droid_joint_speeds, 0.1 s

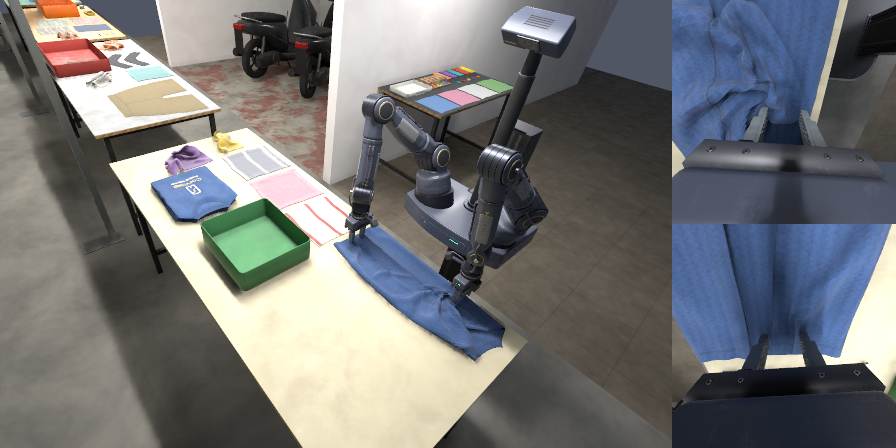R joints 6 46 -8 117 -49 19 -54, 387 -247 26, 0 0 -100, 100 0 0, 44. L joints -25 54 -35 136 -67 -9 -21, 293 201 30, 0 0 -100, -100 0 0, 44. Torso joints 585. Base. Camera 1233 513 1045, -53 -55 -64, -76 64 8

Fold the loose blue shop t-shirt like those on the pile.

[-0.02, 0.08, -0.05, -0.02, -0.03, -0.07, 0.03, 0.60, -0.04, 0.16, -0.09, -0.03, 0.14, -0.15, -0.09, 0.60, 0.002, 0.000, 0.000, 0.00]
